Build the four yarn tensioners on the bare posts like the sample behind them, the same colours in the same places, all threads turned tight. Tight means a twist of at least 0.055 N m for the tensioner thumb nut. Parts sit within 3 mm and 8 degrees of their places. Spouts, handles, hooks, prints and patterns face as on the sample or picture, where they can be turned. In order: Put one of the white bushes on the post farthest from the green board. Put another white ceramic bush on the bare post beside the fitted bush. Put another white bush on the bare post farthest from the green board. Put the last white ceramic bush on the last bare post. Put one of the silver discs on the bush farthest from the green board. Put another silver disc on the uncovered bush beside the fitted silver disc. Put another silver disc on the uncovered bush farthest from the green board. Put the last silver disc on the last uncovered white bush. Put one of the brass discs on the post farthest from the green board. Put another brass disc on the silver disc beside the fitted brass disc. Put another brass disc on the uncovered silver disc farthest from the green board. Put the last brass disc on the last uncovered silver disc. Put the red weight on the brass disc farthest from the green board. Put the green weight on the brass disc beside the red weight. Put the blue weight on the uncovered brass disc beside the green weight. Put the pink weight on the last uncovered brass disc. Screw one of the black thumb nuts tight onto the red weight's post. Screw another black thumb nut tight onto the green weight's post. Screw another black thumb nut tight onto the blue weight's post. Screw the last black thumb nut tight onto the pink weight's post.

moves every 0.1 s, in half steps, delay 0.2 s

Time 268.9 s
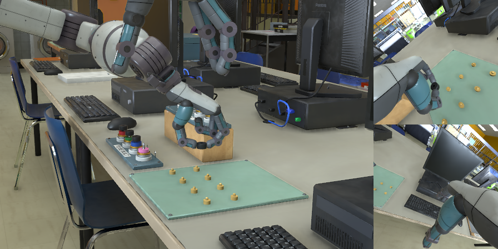C513 R495518437499600501598501520119t521486652i530630654m506630655e393483347 L508584561504600500401504487010t524464633i527422635m509445580e416520652

L413500576e408482564
L413500576e404476559
L416500575501498503500e401476556
L426500564e413480543
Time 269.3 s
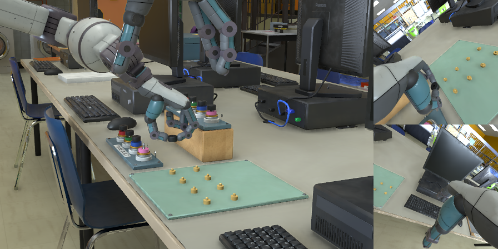C513 R495518437499600501598501520119t521486652i530630654m506630655e393483347 L490584577505600500401504486009t524464633i527422635m509445580e398517667

L441500550499498502500e429478534
L460500535
L473500524
L483502514
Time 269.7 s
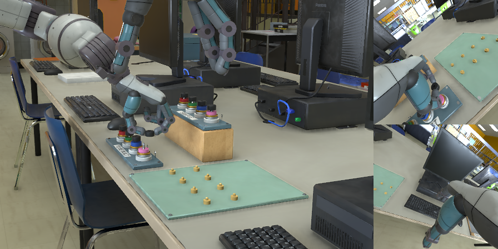C513 R495518437499600501598501520119t521486652i530630654m506630655e393483347 L475583590504600500401504484009t524464633i527423635m509445580e376511678

hold
L498500504502498501500
hold
Lt501497499m500499499
